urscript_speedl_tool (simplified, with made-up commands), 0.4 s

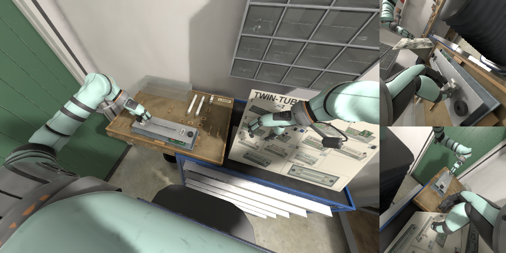R 229 355 225, 0 100 0, -92 0 40, 32, tips 12 17 104, 20 62 105, 5 62 105. L -210 439 373, 6 98 21, -95 -1 31, 9, tips 13 -29 104, 20 -50 106, 5 -51 105. Base. Head 18 52. Camera 1499, 0 80 60, 100 1 0

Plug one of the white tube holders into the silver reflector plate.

right: speedl(in_tool([-0.001, 0.000, 0.000, 0.00, 0.00, 0.00]), a=5)
right: rq_move(152)
right: set_thumb([0.000, 0.000, 0.000])
right: set_index([0.000, 0.000, 0.000])
right: set_middle([0.000, 0.000, 0.000])
left: speedl(in_tool([-0.011, 0.001, 0.000, 0.02, 0.47, 0.07]), a=5)
left: rq_move(255)
left: set_thumb([0.000, 0.000, 0.000])
left: set_index([0.000, 0.000, 0.000])
left: set_middle([0.000, 0.000, 0.000])
set_base([0.000, 0.000, 0.000])
set_head([0.00, 0.00])
